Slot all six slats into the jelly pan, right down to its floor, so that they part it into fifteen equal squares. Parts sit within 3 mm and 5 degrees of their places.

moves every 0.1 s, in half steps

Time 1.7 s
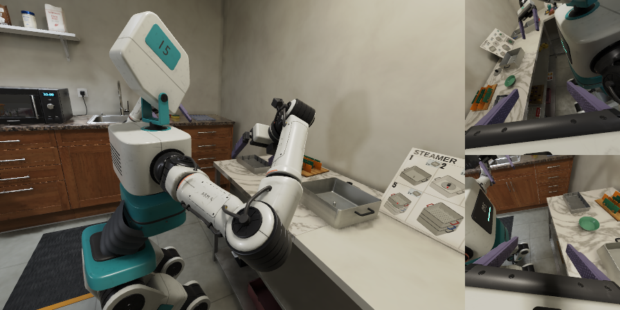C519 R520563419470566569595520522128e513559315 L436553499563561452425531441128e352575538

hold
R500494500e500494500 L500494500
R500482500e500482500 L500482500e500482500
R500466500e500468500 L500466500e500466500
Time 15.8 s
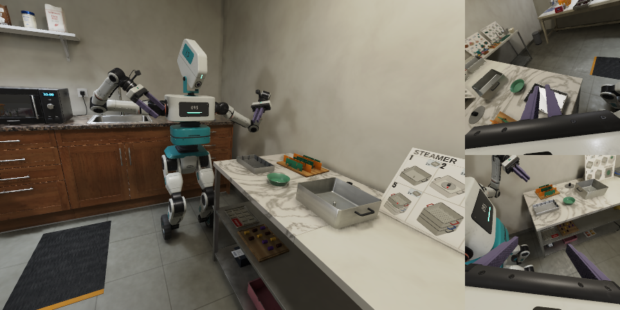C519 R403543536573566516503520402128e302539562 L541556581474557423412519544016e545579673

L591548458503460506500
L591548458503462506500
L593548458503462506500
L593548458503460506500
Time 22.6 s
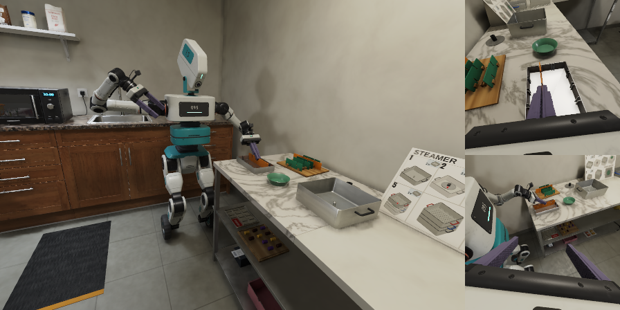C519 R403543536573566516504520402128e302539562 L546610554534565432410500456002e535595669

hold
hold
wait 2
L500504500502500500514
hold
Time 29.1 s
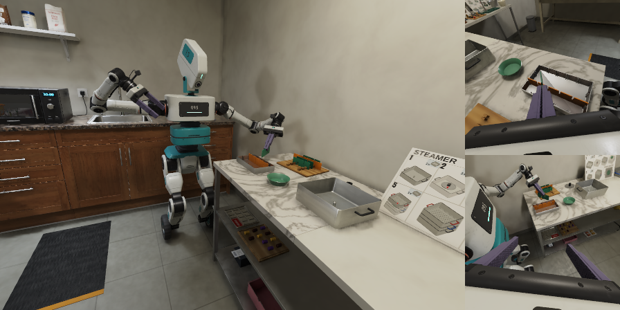C519 R403543536573566516504520402128e302539562 L554594559461566436415500552001e548580663

L444504521500538500500
L444504521502538500500
L444506521502538500500
L444504521500538502500
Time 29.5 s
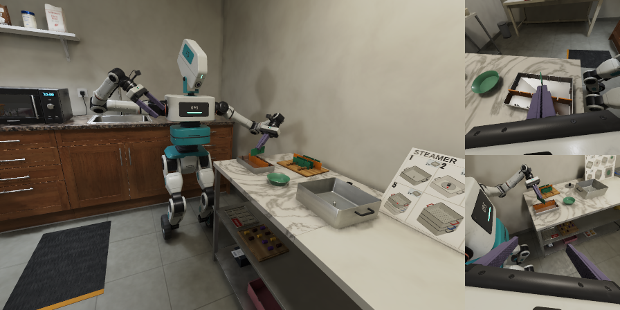C519 R403543536573566516504520402128e302539562 L541595563444566450433500574001e548580659

L450504522500534502500
L456504520500530500500
L465502515500526500500
L475500510500518500500e503496490
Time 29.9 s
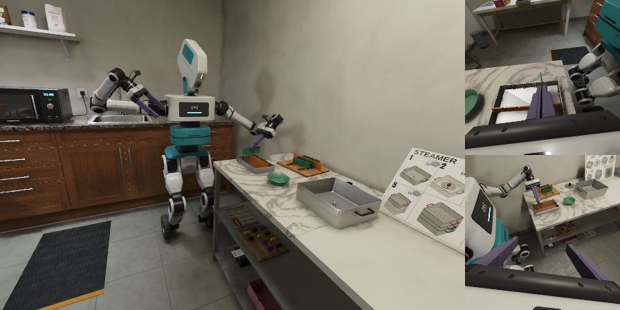C519 R403543536573566516504520402128e302539562 L531596567434566464452500588001e548581655

L488500505500508500500e504494498
Le502496502
hold
hold
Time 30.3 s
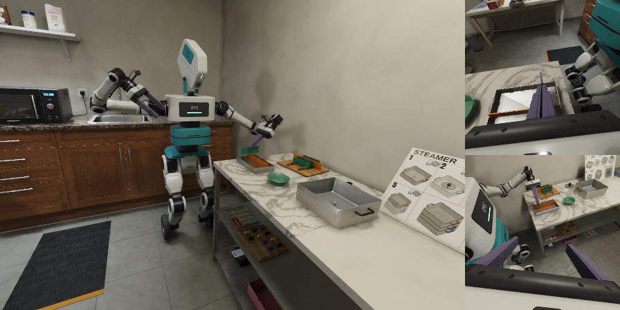C519 R403543536573566516503520402128e302539562 L530596568433566467456500590001e549580655

L500510500
L498520500
L498524500
L500524498
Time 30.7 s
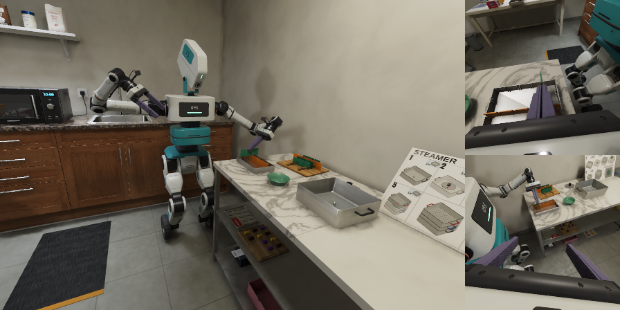C519 R403543536573566516504520402128e302539562 L529600568433566466455500590001e548581656

L502524498
L502524500
L500524502
L500526500
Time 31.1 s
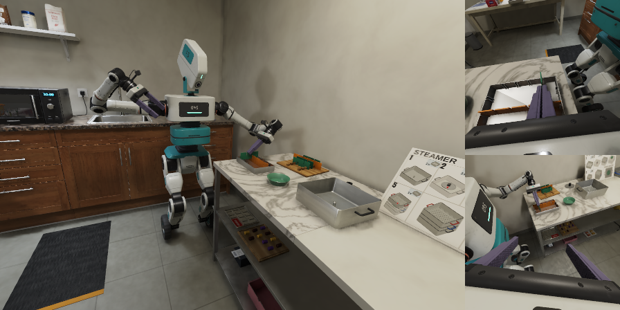C519 R403543536573566516504520402128e302539562 L530605568433566466455500590001e547583656

L500526500
L500524500
L500520500
L500516500
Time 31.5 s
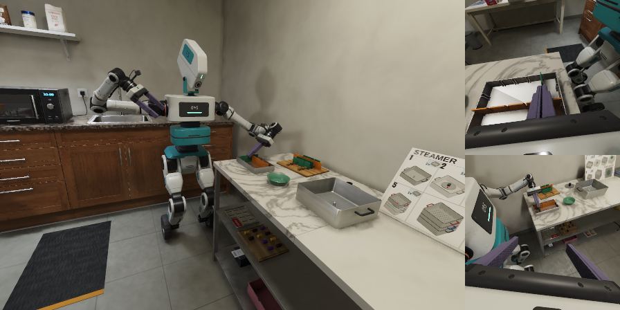C519 R403543536573566516504520402128e302539562 L530610568433566466455500590001e546585657

hold
L500504500
hold
hold
L500504500502500500514
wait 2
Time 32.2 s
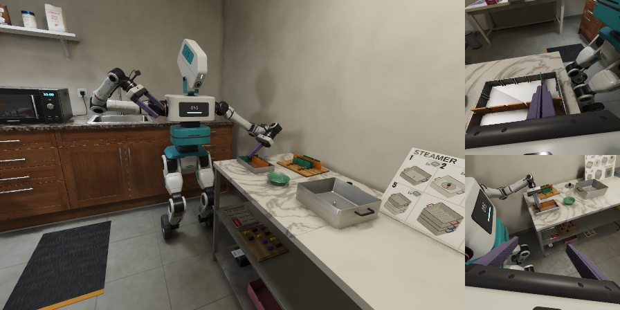C519 R403543536573566516504520402128e302539562 L530610568433566467455500590001e546585657

hold
hold
hold
hold
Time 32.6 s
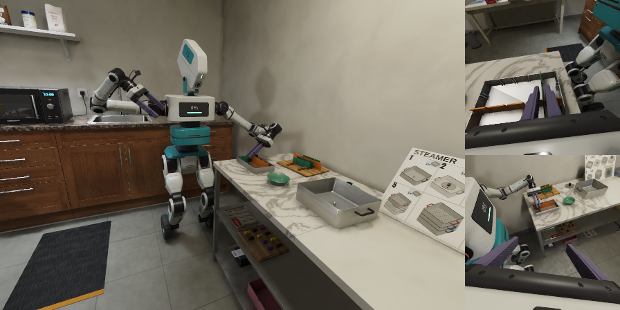C519 R403543536573566516504520402128e302539562 L530611568433566467455500590015e546585657

hold
L500480500
L502460500
L514454495498488500500
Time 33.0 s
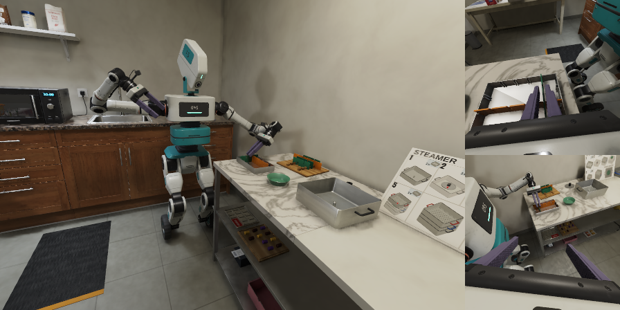C519 R403543536573566516504520402128e302539562 L530607568433566467455500589015e547583657

L527460492498476500500
L543470490500470500500
L557482487500466500500
L563490484500464500500e498496522
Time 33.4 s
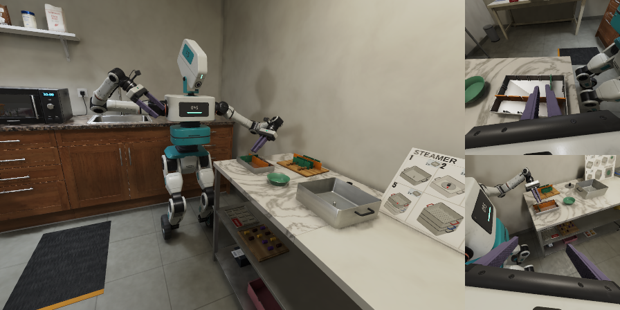C519 R403543536573566516504520402128e302539562 L539600566442566453437500578015e548580662

L565496484500462500500
L565498484498462500500
L565500486498464500500
L565502486500464500500
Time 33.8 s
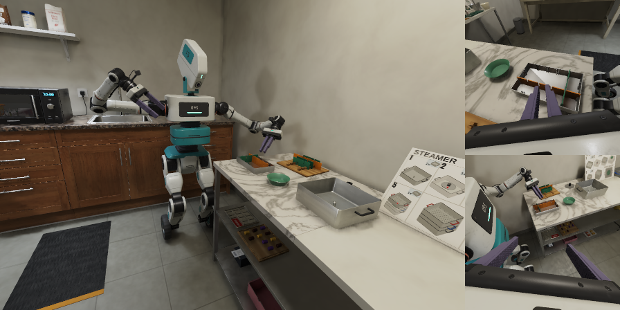C519 R403543536573566516504520402128e302539562 L553599562457566438418500558015e547579666

L567500486500464500500
L567500488500464498500
L565500488500462498500
L565500488498462500500
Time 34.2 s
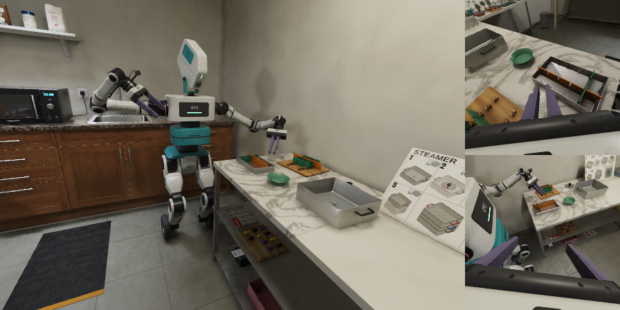C519 R403543536573566516504520402128e302539562 L567600560476566429406500533015e547578669

L567500490498464500500
L567500490500464498500e500500500
L567500490500464498500e500500496
L567500490500464500500e502498496
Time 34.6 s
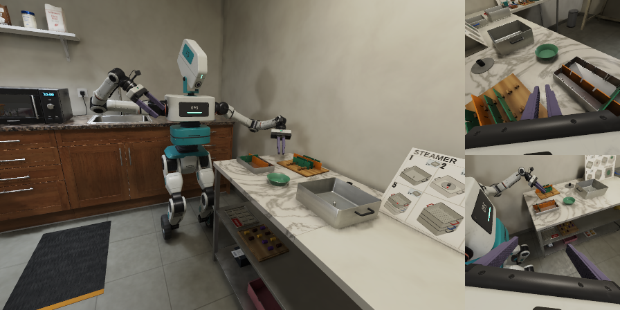C519 R403543536573566516503520402128e302539562 L582599557496565424400501506015e547578669

L567500490500462500500e503498494
L568498492500462498500
L566498492498464498500
L566500494498464498500
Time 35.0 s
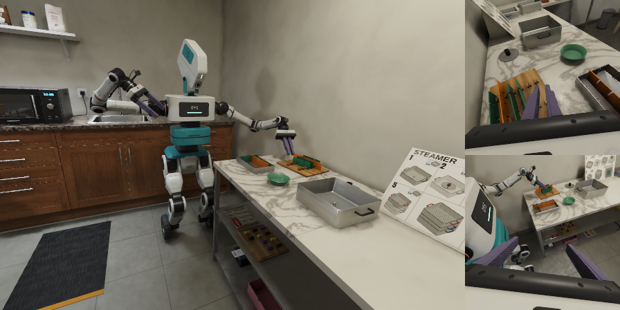C519 R403543536573566516504520402128e302539562 L595599556514565426402501482015e548577667

L566500494500464500500
L562500495500466500500
L554500495500470500500
L540500497500476498500
